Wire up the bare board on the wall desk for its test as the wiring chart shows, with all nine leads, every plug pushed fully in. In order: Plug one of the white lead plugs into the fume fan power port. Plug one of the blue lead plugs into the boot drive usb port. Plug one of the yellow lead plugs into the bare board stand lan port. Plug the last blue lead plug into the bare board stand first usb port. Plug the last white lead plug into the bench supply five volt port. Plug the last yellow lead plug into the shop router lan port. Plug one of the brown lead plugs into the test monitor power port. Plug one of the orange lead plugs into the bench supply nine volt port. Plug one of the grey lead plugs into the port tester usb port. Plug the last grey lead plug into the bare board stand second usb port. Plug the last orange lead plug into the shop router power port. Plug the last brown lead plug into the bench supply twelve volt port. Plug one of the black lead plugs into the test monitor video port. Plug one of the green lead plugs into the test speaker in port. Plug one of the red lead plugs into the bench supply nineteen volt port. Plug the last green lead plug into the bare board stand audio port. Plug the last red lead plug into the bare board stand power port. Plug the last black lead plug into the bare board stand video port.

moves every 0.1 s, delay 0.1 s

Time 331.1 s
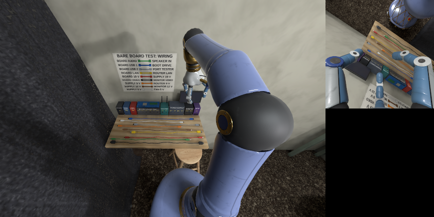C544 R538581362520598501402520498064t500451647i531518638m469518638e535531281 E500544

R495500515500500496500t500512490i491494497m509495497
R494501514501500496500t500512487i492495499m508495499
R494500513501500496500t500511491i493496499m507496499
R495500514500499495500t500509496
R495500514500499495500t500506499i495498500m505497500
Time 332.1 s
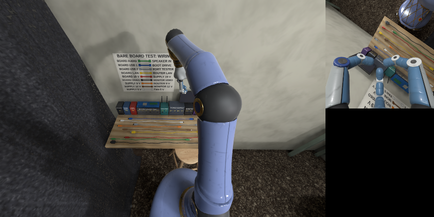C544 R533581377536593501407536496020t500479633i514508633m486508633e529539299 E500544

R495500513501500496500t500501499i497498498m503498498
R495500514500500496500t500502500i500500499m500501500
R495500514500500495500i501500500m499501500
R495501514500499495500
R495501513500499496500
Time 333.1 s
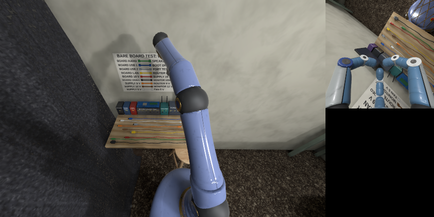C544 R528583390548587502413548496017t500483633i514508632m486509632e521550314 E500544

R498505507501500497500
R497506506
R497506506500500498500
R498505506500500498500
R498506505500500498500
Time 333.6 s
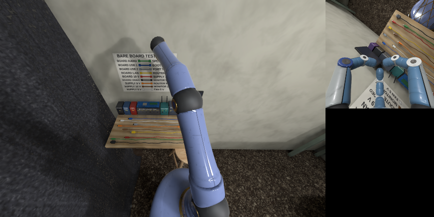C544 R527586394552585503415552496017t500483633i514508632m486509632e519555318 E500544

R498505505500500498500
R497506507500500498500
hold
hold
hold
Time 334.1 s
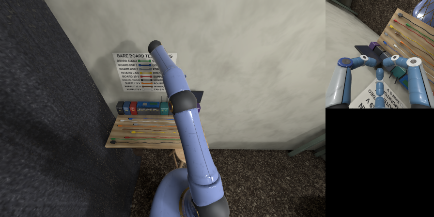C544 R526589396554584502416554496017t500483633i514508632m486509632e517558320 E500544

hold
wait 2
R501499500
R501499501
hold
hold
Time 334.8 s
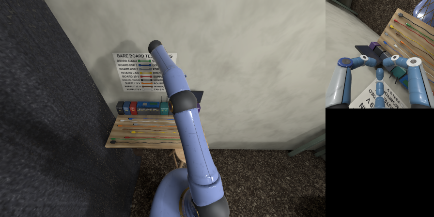C544 R526588397554584503416554496017t500483633i514508632m486509632e517558321 E500544

hold
R500501500
R500504500e500503499
R500508500e500508499
R500512500e500513499
R500516500e500516499
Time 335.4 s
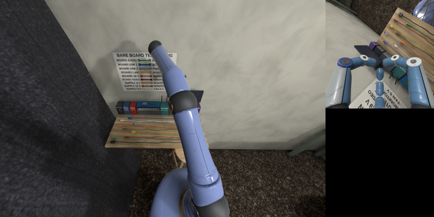C544 R526589397554584503416554496017t500483633i514508632m486509632e517559320 E500544

R501520499e501517498
R501524499e501518497
R500524500e501519498
R499521500e500519499
R500520500e500519500
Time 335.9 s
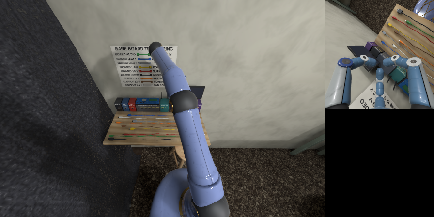C544 R526590397554584503416554496017t500483633i514508632m486509632e517558320 E500544

R500518500e500520500
R500519500e500519500
R500519500e500519499
R500518500e500519500
R500518500e500519500
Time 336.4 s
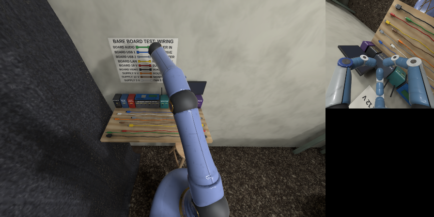C544 R526590397554584503416554496017t500483633i514508632m486509632e517558320 E500544

R501518500e500518499
R500518500e500519499
R500518500e501519500
R500519500e501519499
R500517500e500519500
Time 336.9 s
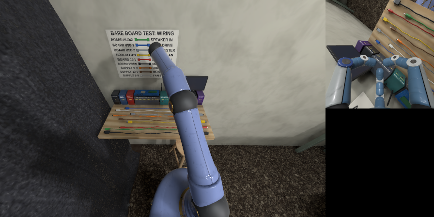C544 R526591397554584503416554496017t500483633i514508632m486509632e517558320 E500544

R500517499e500519500
R500520500e500519499
R501518500e500519500
R500519500e500519500
R500519500e500519500
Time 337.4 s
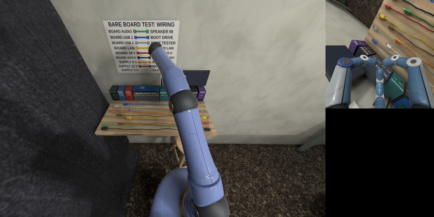C544 R526590397554584503416554496017t500483633i514508632m486509632e517558320 E500544

R500518500e500519500
R500518500e500519499
R500519500e500519499
R500519500e500519499
R500517500e500519500
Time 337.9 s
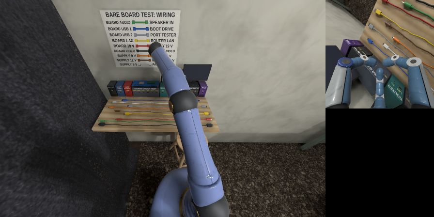C544 R526591397554584503416554496017t500483633i514508632m486509632e517558320 E500544

R500517500e501519500
R500519500e501518499
R501518500e500518499
R500517499e500518499
R500516499e500521501
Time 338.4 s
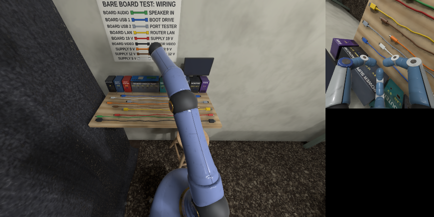C544 R526590397554584503416554496017t500483633i514508632m486509632e517558320 E500544

R500512500e499522502
R500507500e499515502
hold
hold
hold
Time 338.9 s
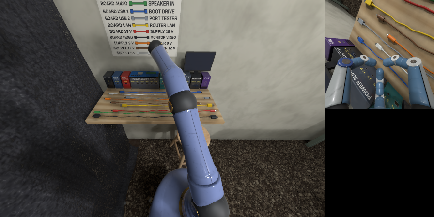C544 R526588396554584503416554496017t500483633i514508632m486509632e517558320 E500544

hold
hold
R506509499500504503500
R512517498501508505500
R514521498501510506500
R512520498501510506500
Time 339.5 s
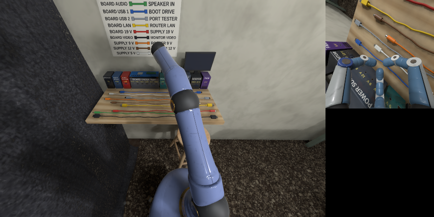C544 R528592396551586500414551501017t500483633i514508632m486509632e519556320 E500544

R513520498500510506500
R512519498500509505500
R509517499500506504500
R507514499500504503500
R504512499500502501500
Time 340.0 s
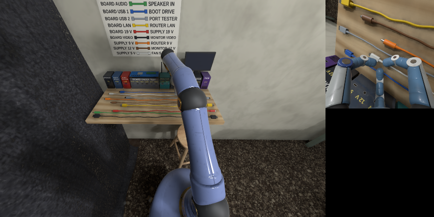C544 R535604395542590492411543517017t500483633i514508632m486509632e526555320 E500544

R503510500t500503500i498499500m502498500
R503507500t500505500i496498501m504498500
Rt500505500
R504506500i496499501m504499501
R504506501t500501499i498500499m502500499
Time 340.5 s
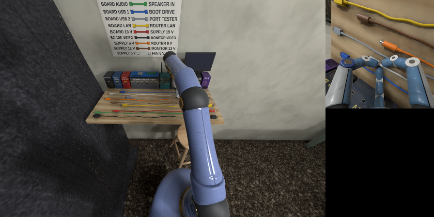C544 R536606395541591492411542518010t500488632i512506632m488506632e526555320 E500544

R504506501t500504498i494498496m506497496
R505506501499500498500t500507495i490495492m510494492
R504504501498500492500t500509495i487494491m513492490
R502503501497500486500
R501502500498500489500
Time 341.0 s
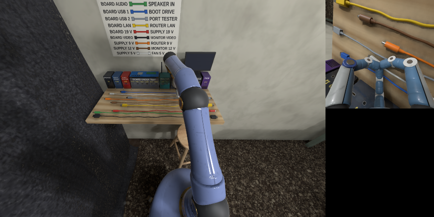C544 R537606395547588491414548517001t500493628i509503630m491504631e523557321 E500544

R502502500499500495500m512494491
R503498500t500506497
R502493500i488495492
R502486500
R500482500t500503499i491497495m509496494
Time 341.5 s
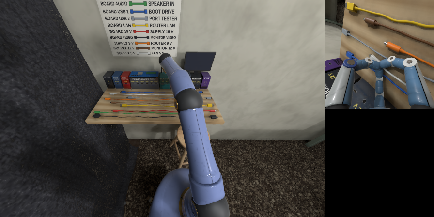C544 R537603395553584489417554516001t500494629i509503631m491504631e522558322 E500544

R500487500
hold
Rt500504498i490496494m510495493
hold
hold
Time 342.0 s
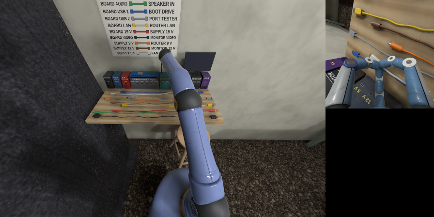C544 R537599395553584490418554516001t500494630i509503632m491504632e522559322 E500544

hold
R517494499500497501500
R535489499499495502500
R543486498499494503500t500505497i489496492m511495491
R541486499499493502500i490496493m511495492
R541485498500493502500
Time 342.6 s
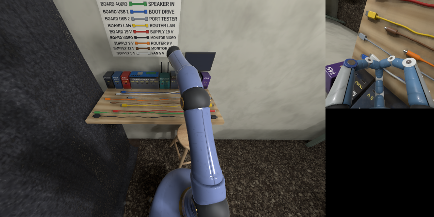C544 R551595394551586492415552510001t500494630i509503632m491504633e530553318 E500544

R542487498500494502500
R542487498499494502500
R542488498499493502500
R541490499500493502500
R542493499500493502500
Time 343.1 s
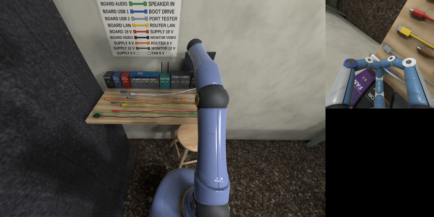C544 R574588394548588497412548498001t500494630i509503632m491504633e541549315 E500544

R543494499500493502500
R544494498500494501500
R543495498500494501500t500506497i488495492m512494491
R541496499500493501500t500505497i490496493m511495492
R534496499500490502500i489496493
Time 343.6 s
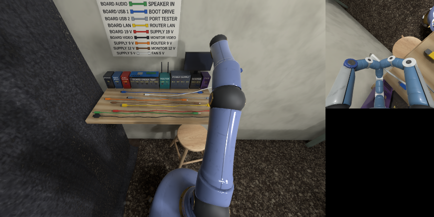C544 R597585393545589503412545487001t500494630i509503632m491504633e552550315 E500544

R522498500500487503500
R503500501500481503500
R487503501501476503500
R478503501502474503500t500506497i488495492m512494491
R475502501502474503500t500507496i487494491m513493490
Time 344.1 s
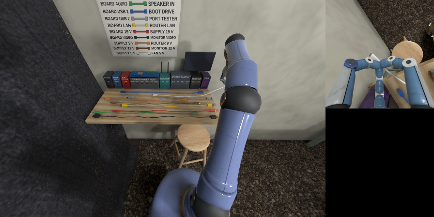C544 R601586394536592517419540458001t500494631i509503632m491504633e555544305 E500544

R475502502502473502500t500508495i486494489m514493488
R475501502504473500500i485493488m515492487
R475501502505473499500t500508494
R475501501505473499500
R478503501505476498500
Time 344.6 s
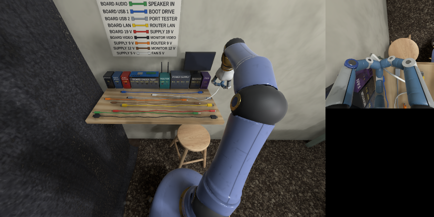C544 R587587396522590537449543426001t500495631i509503632m491504633e552536292 E500544

R482504502505479497500e502494482
R484507502505480497500e515497483
R487510502504482497500e527500483
R489510502505484497500e532504485
R490510502505485497500e533507487
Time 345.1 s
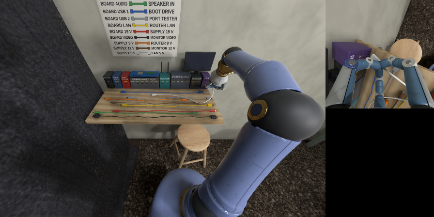C544 R578590397511585551482552417001t500495631i509503632m491504633e561535283 E500544

R489510505505486496500e531509491
R490511509505488497500e528510498
R493511513504492499500e523512506
R498509514e518512512
R500506510e510508510
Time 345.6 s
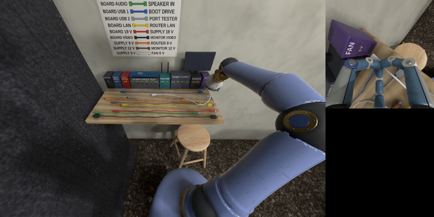C544 R573596402504580559502559420000t500495631i509503632m491504633e575541284 E500544

R499502504500500500500e503503504
hold
hold
R502497500503499497500e501499495
R502496501506498494500e503499492
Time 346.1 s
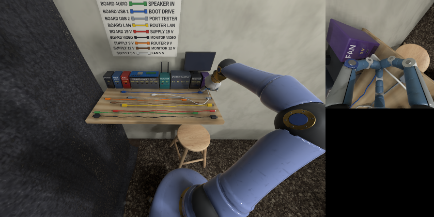C544 R573596403504580560502560420000t500495631i509503632m491504633e576541284 E500544

R501497500505498496500
hold
hold
hold
R501500501499500500500
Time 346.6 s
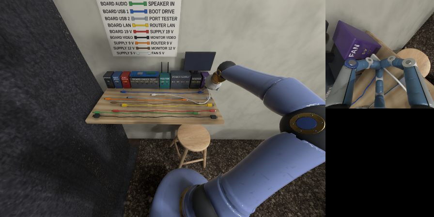C544 R574595404507576564507564423000t500495631i509503632m491504633e576541282 E500544

R501500503
R500499504
R500499504
R500500505
R500500506
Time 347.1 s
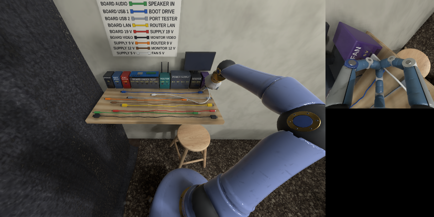C544 R574595406507577563507563423000t500495631i509504632m491504633e577542285 E500544

Rt500507495i486493489m514493488
Rt500508494i485492488m516492487
hold
hold
R499500505
R499500507i484492488
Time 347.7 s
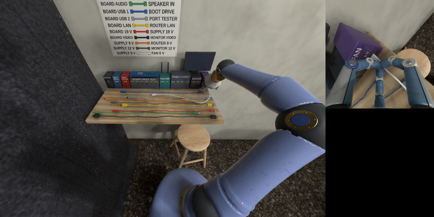C544 R574595407507577563507563423000t500495631i509504632m491505633e577543286 E500544

R499501508m516491487
R499501509
hold
hold
hold
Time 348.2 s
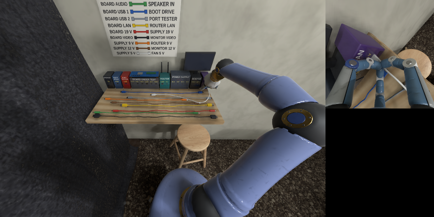C544 R574595408507577563507563423000t500496630i509505633m491506633e577543288 E500544

R500501503t500507495
R500500500t500503497i489493491m511493490
R500499499t500496500i497498497m503498496
R500497498t500491502i503502500m497501499
R499489495t500492502i504503500m496503500
R499481491i504503500m496503500e501497492
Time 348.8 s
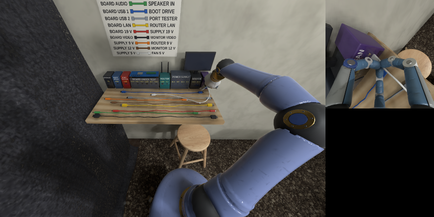C544 R574594407507577564507563423006t500489632i510505632m490505632e577542285 E500544

R495476487499503503500i502502500m498501500e502497490
R489474485498507507500t500497500i502502500m498501500e496495490
R477477485497513514500m498501500
R468483488497518521500
R464487490496521523500
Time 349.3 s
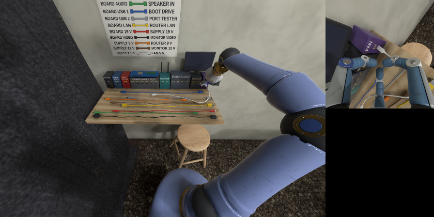C544 R568583400505579561491562422015t500484632i513508632m486508633e575540281 E500544

R462488489494523524500
R462489490493523524500
R462490491493523523500
R462493494493524522500
R462496497492524522500
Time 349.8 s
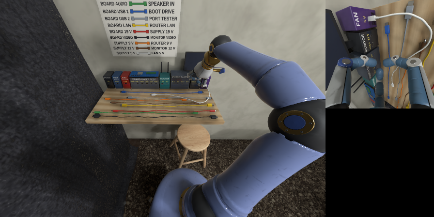C544 R546576394492584553432534435017t500484632i514508632m486508633e563535282 E500544

R463498500491524522500
R463500500491524521500
R462500500490525520500
R462499500490525520500
R462500501489525520500
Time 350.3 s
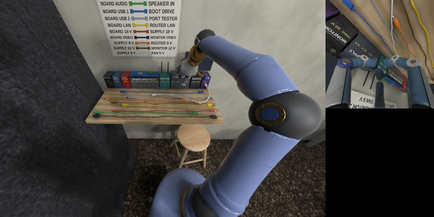C544 R527576394482588545406497467017t500484632i514508632m486508633e558536288 E500544

R463499500488525519500
R463499500488525518500
R463499500487525518500
R462500500486525518500
R462500501486524517500
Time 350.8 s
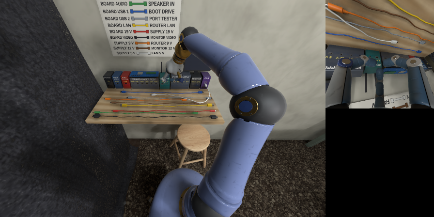C544 R504575394469589534412460524017t500484632i514508632m486508633e550539298 E500544

R462500501485525516500
R463500500484525515500
R463502500484524515500
R464504500484524514500
R466508499484523513500
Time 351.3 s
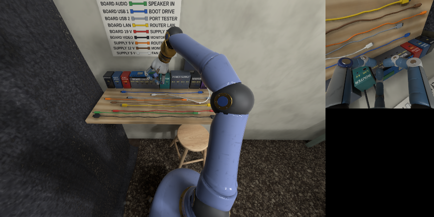C544 R485576393459588526442453567017t500484632i514508632m486508633e544542306 E500544

R467512497484521512500
R469514497484520511500
R472514498485519510500
R482508499491512507500
R494502499
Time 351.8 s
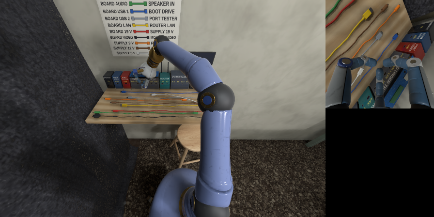C544 R466583392449584517486472595017t500484632i514508632m486508633e537546311 E500544

R500500500
hold
hold
hold
B500503500
B501513500
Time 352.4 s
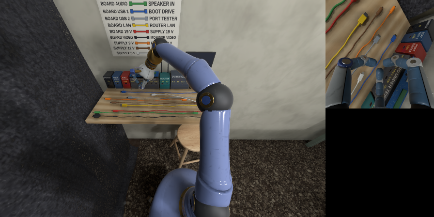C544 R465583392448584517487473595017t500484632i514508632m486508633e537546311 E500544

B502526500
B502536500
B502541500
B503538500
B503532500
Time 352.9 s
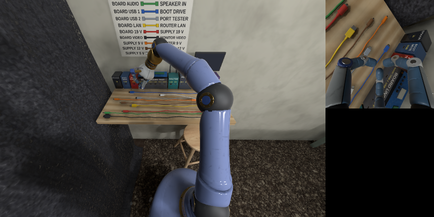C544 R465583392448584517487472595017t500484632i514508632m486508633e539546311 E500544

B501520500
hold
hold
hold
hold
